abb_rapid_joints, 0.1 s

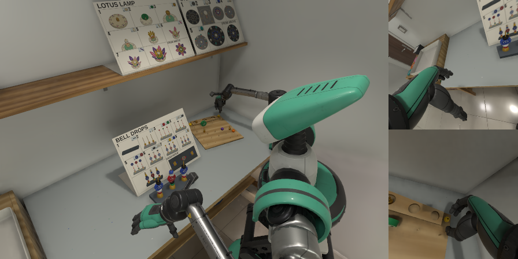R joints 84 86 -85 63 67 -52 46, 460 -744 87, 1 0 -100, 53 -85 0, 33, tips 15 23 124, 24 71 125, 7 71 125, -10 41 66, -21 39 60. L joints 51 98 -26 136 81 -70 45, 415 299 231, -1 0 -100, -100 0 1, 96, tips 15 12 123, 21 -106 124, 4 -106 125, -13 -107 122, -28 -104 102. Torso joints 223. Base. Camera 180 654 883, 26 -78 -56, -95 -31 0
T_ROB_R: MoveAbsJ [84.3,85.8,-85.0,63.2,67.5,-52.4,46.0], vmax, fine, tool0;
T_ROB_R: g_MoveTo 33.5;
T_ROB_R: Set_thumb [14.5,22.7,124.1];
T_ROB_R: Set_index [23.8,71.0,124.9];
T_ROB_R: Set_middle [6.7,71.2,124.9];
T_ROB_R: Set_ring [-9.9,40.5,66.3];
T_ROB_R: Set_little [-21.2,38.7,59.8];
T_ROB_L: MoveAbsJ [50.8,98.0,-25.7,136.2,80.7,-70.5,45.4], vmax, fine, tool0;
T_ROB_L: g_MoveTo 96.0;
T_ROB_L: Set_thumb [15.1,12.0,123.1];
T_ROB_L: Set_index [21.1,-105.7,124.2];
T_ROB_L: Set_middle [4.0,-106.2,125.3];
T_ROB_L: Set_ring [-12.5,-106.9,121.6];
T_ROB_L: Set_little [-28.1,-104.4,102.2];
Set_torso [223.2];
Set_base [0.0,0.0,0.0];

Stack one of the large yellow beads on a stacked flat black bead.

T_ROB_R: MoveAbsJ [82.0,81.3,-85.6,53.8,70.1,-48.3,43.3], vmax, fine, tool0;
T_ROB_R: g_MoveTo 32.9;
T_ROB_R: Set_thumb [14.7,22.7,124.1];
T_ROB_R: Set_index [23.8,70.5,124.9];
T_ROB_R: Set_middle [6.7,71.1,124.9];
T_ROB_R: Set_ring [-10.0,40.8,65.6];
T_ROB_R: Set_little [-20.9,38.7,59.8];
T_ROB_L: MoveAbsJ [50.8,98.2,-25.8,136.2,80.9,-70.4,45.4], vmax, fine, tool0;
